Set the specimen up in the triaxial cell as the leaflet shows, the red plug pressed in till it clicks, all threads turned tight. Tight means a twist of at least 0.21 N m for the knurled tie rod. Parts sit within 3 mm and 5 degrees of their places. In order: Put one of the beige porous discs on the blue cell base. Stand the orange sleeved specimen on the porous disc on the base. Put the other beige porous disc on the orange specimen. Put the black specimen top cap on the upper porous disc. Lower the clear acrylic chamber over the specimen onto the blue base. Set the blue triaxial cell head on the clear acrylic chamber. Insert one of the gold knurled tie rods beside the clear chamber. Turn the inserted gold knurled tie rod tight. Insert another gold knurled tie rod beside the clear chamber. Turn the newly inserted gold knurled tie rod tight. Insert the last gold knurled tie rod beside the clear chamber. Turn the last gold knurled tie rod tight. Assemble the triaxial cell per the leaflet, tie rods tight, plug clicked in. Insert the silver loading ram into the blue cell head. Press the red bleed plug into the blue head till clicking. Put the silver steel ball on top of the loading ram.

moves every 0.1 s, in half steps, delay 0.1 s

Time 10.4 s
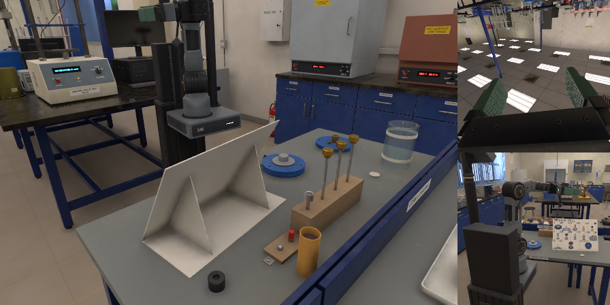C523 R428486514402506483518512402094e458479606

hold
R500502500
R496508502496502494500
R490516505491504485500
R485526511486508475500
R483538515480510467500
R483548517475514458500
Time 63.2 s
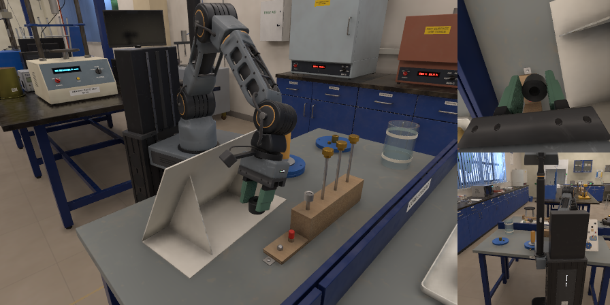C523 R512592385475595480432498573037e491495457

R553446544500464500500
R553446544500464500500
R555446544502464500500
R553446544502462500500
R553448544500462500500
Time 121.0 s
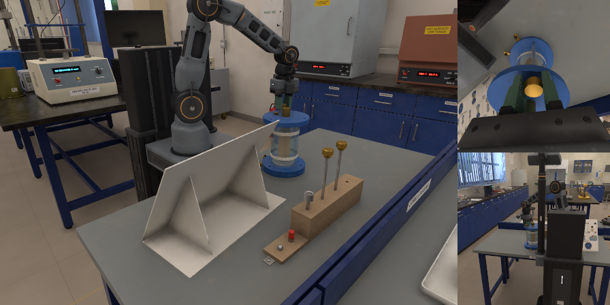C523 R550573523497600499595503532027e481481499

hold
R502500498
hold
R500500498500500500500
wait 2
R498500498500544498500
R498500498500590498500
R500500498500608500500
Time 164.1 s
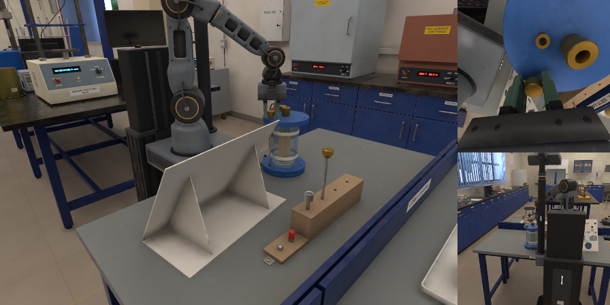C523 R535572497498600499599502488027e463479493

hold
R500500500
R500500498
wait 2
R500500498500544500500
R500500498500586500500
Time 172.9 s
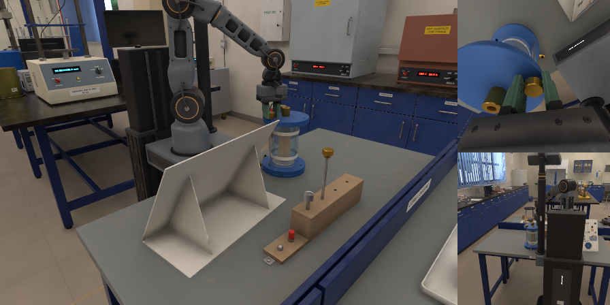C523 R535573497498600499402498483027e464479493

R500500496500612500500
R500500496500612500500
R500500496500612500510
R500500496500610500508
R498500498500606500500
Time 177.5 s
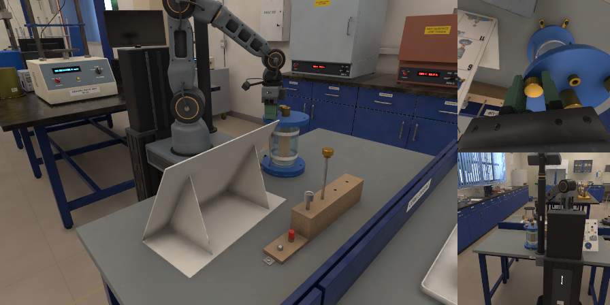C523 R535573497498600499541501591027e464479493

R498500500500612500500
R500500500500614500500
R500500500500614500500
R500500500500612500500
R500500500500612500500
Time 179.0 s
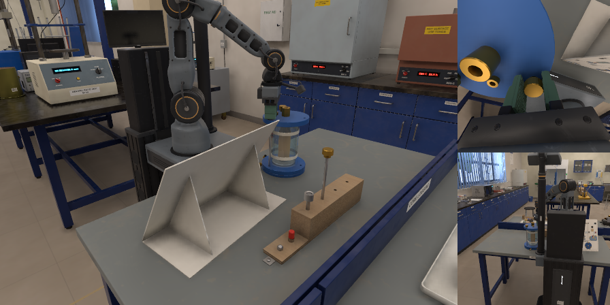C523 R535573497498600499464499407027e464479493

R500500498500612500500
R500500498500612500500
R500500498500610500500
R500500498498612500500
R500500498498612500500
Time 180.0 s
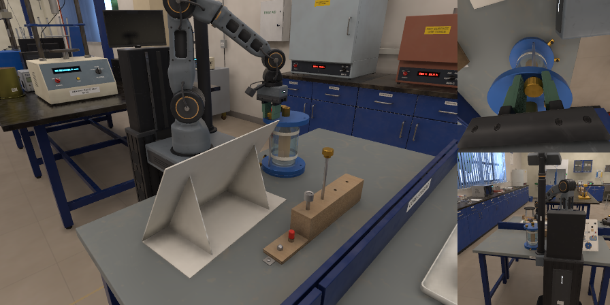C523 R535573497497600499434499575027e464479493

R498500498500568500500
hold
R500500500
hold
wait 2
R500500500500454500500
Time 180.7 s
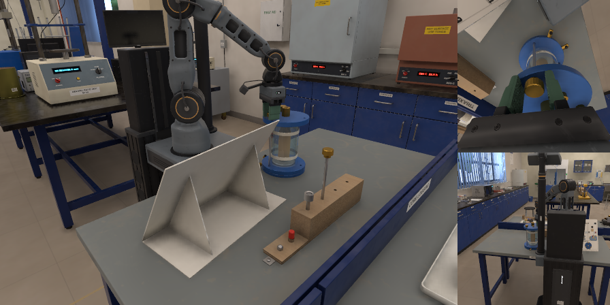C523 R535573497498600499469500595036e464479493

R500500500500408500500
R500500500500390500500
R500498500500390500500
R500498500500390500500
R500500500500388500500
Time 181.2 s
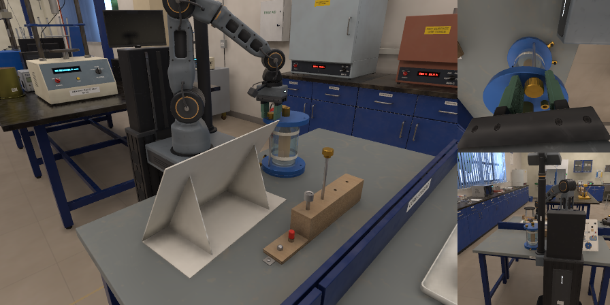C523 R535573497498600499419499559036e464479493

R500500500500388500500
R500500500500388500500
R500500500500388500500
R500500498500388500500
R500500498500386500500
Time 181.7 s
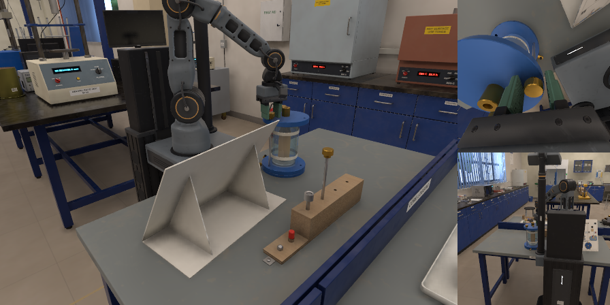C523 R535573497498600499412498452036e464479493

R500500500500386500500
R500500500500390500500
R500500500500388500500
R500500500498388500500
R500500500498388500500
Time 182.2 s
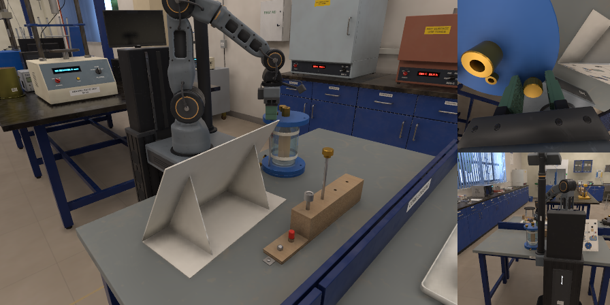C523 R535573497498600500496500400036e464479493

R500500500500388502500
R500500500500388502500
R500500500500388500500
R500500500500388500500
R500500500500388500500
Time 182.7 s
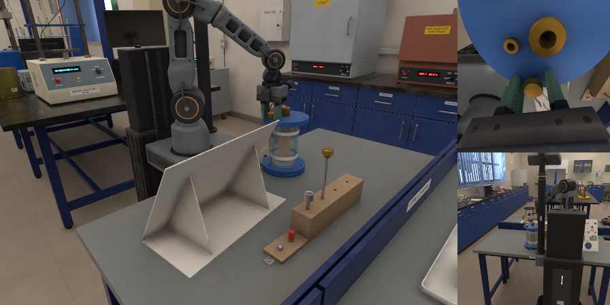C523 R535573497498600499584501446036e464479493

R500500500500390500500
R498500500500390500500
R498500500500390500500
R500500500500388500500
R500500500500390500487
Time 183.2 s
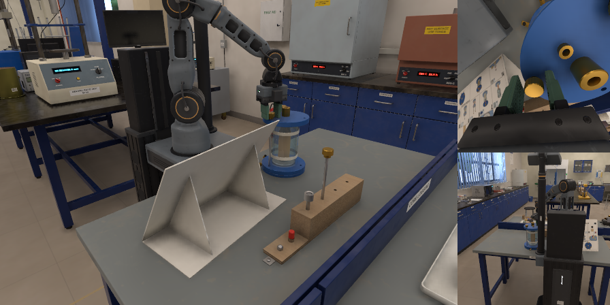C523 R535573497498600500590502544036e464479493

R500500500500388500500
R500500500500396500500
R500498500500434500500
R500498500500474500500
hold
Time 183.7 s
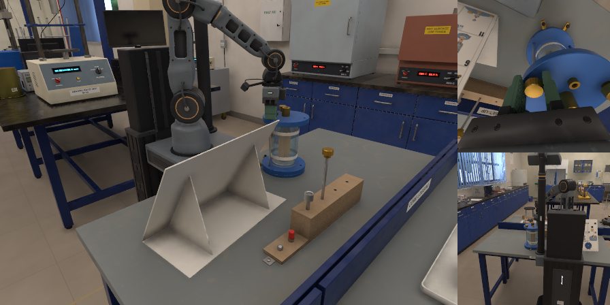C523 R535573497498600499525501597029e464479493

R500500498500508500500
R500500498500548500494
R500500498500588500500
R500500498500608500500
R500500498500612500500
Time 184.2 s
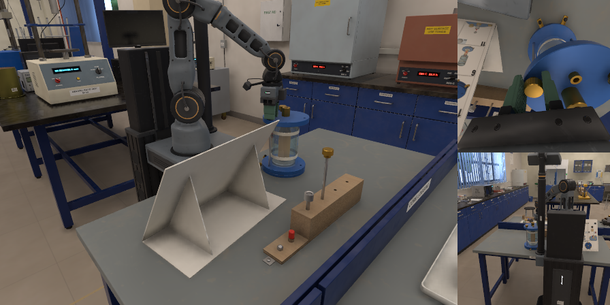C523 R535573497498600499550502586027e464479493

R500500498500614500500
R500500498500614500500
R500500498500612500500
R500500498500612500500
R500500498500614500500
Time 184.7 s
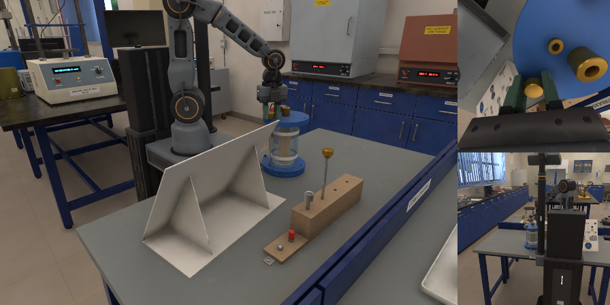C523 R535574497498600500600502502027e464479493

R500500498500612500500
R500500498500614500500
R500500498500614500500
R500500498500614500500
R500500498500614500500
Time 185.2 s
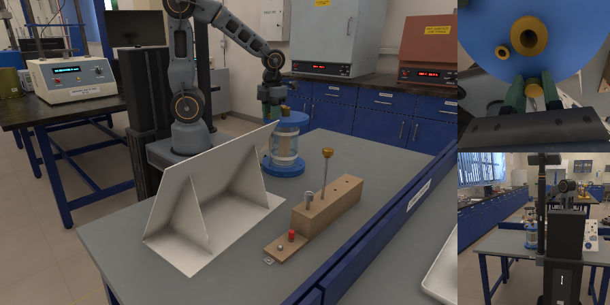C523 R535574497498600500554501416027e464479493

R500500498500614500500
R500500498500614500500
R500500498498612500500
R500500498498610500500
R500500498500614500500
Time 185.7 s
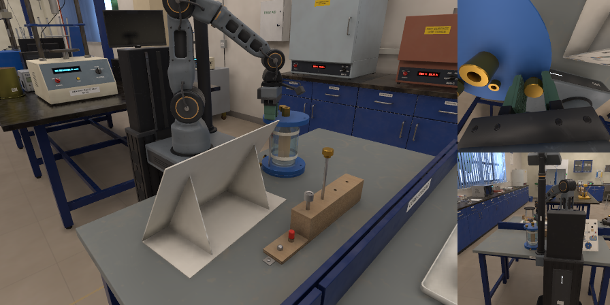C523 R535574497498600499455499411027e464479493

R500500498500612500500
R500500498500610500500
R500500498500610500500
R500500498500610500500
R500500498498612500500
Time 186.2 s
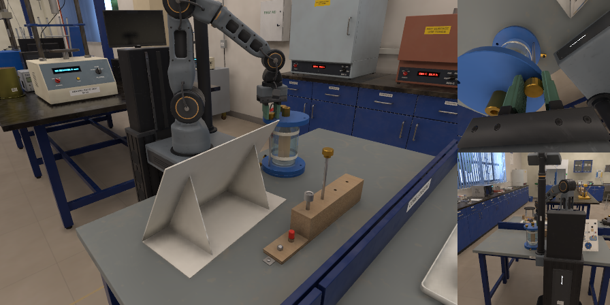C523 R535574497498600499400498492027e464479493

R500500498498614500500
R500500498500612500510
R500500498500612498509
R500500498500604500500
R500500498500566500500
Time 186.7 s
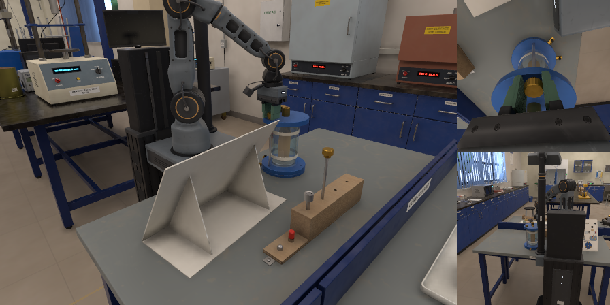C523 R535574497497600499435499576027e464479493

hold
hold
hold
hold
hold
R500498500500456500500
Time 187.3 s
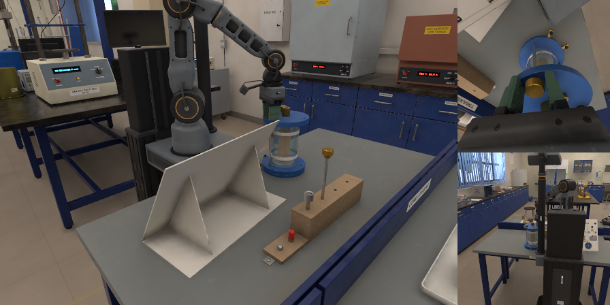C523 R535574496498600499469500595036e464479493

R500498500500410500500
R500500500500392500500
R500500500500392500500
R500500500500392500500
R500500500500390500500
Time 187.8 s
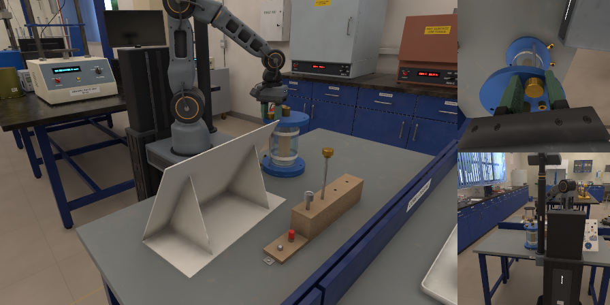C523 R535574497498600499409498542036e464479493

R500500500500392500500
R500500500500392500500
R500500500500392500500
R500500500500390500500
R500500500500392500500
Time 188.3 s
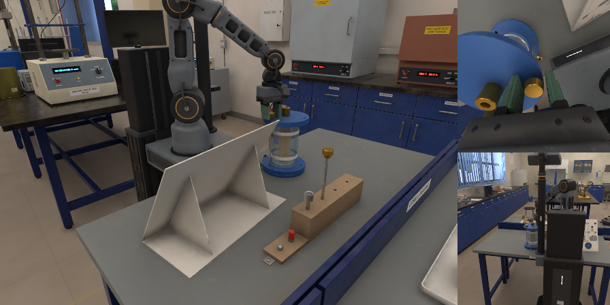C523 R535574497498600499416498446036e464479493

R500500500500392500500
R500500500500390500500
R500500500498392502500
R500500500498390502500
R500500500500390500500
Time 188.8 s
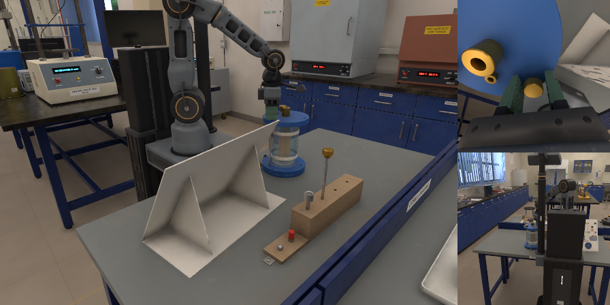C523 R535574497498600499500499400036e464479493

R500500498502390500500
R500500500500392500500
R500500500500392500500
R498500500500390500500
R498500500500392500500
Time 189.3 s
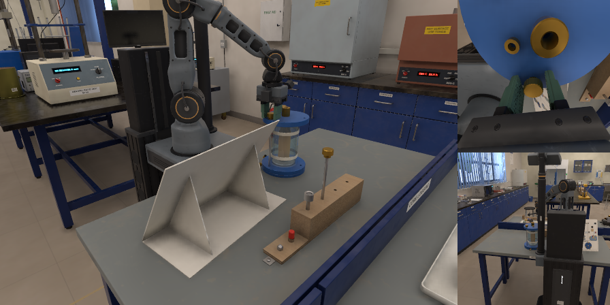C523 R535574497498600500585502447036e464479493

R500500500500392500500
R502500500500392500500
R500500500500390500500
R500500500500390500500
R500498500500392500464
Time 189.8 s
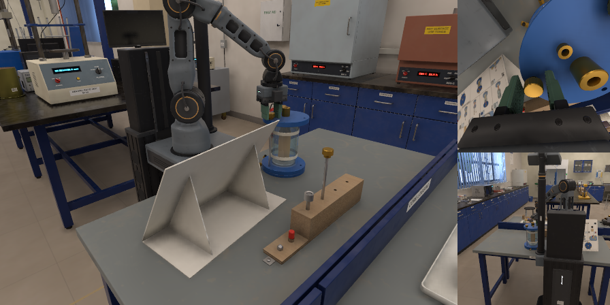C523 R535574497498600500590502543036e464479493

R500500500500392500500
R500500500500398500500
R500500500500434500500
R500500498500476500500
hold
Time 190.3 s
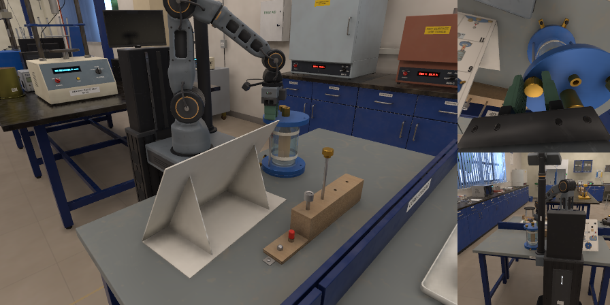C523 R535574497497600500535501594027e464479493

R500500498500508500500
R500500498500546500500
R500500498500588500500
R500500498500610500500
R500500500498612500500
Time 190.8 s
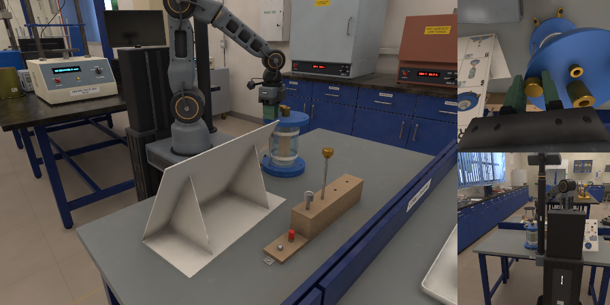C523 R535574497497600500569502573027e464479493

R500500500498610500500
R500500500500612500500
R500500500500612500500
R500500500500612500500
R500500500500612500500
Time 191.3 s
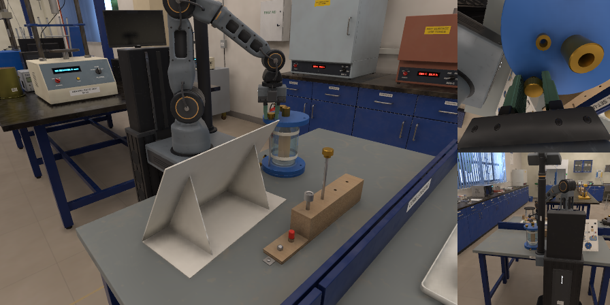C523 R535574497498600500598502479027e464479493

R500500498500612500500
R500500498500612500500
R500500498500612500500
R500500498500610500500
R500500498500612500500
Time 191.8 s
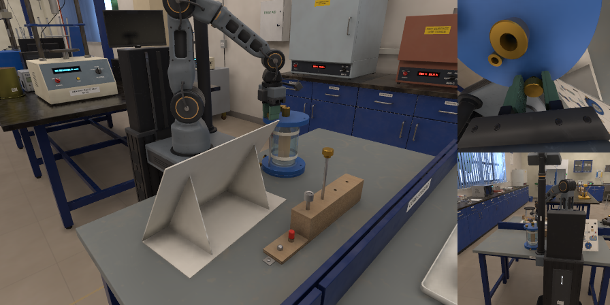C523 R535574497498600500533500406027e464479493

R500500498500612500500
R500500498498612500500
R500500498498610500500
R500500498498610500500
R500500498498612500500
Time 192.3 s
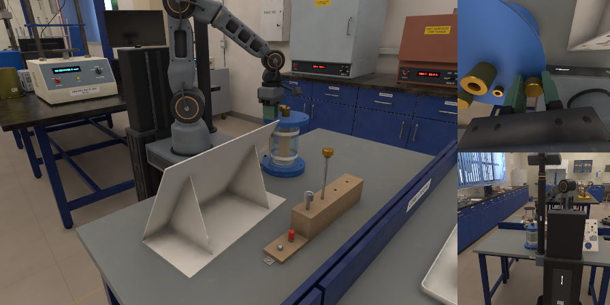C523 R535574497498600500445498417027e464479493

R500500498498612500500
R500500498500612500500
R500500498500612500500
R500500498500612500500
R500500498500610500500
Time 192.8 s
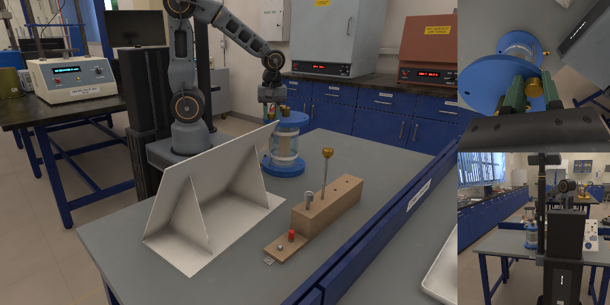C523 R535574497498600499401498514027e464479493

R500500498500612500500
R500500500500606500500
R500500500500568500500
R502500500500530500500
hold
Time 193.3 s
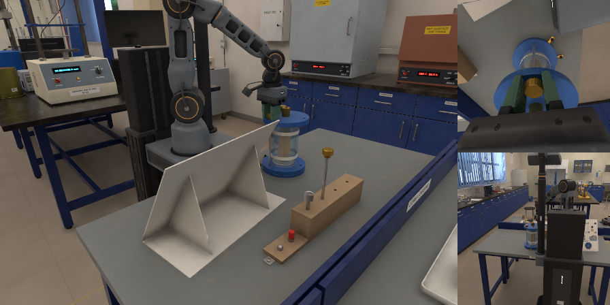C523 R535574497498600499439499579028e464479493

hold
R502500498500502500512
hold
hold
hold
hold
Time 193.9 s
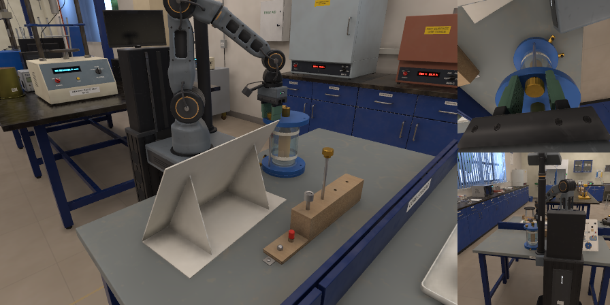C523 R535574496498600499442499581039e464479493

hold
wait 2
R498478502500500500503
R500458500500498500505
R503450488500490500500
R508454476500482500500
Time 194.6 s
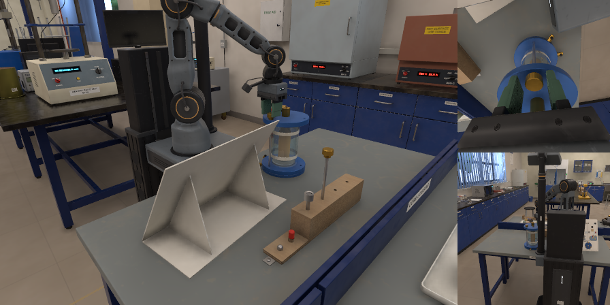C523 R535570497498600499442499581039e462479493

R510468465500472500500
R513480459500466500500
R515488457500464500500
R515490457498462500500
R515490455498464500500
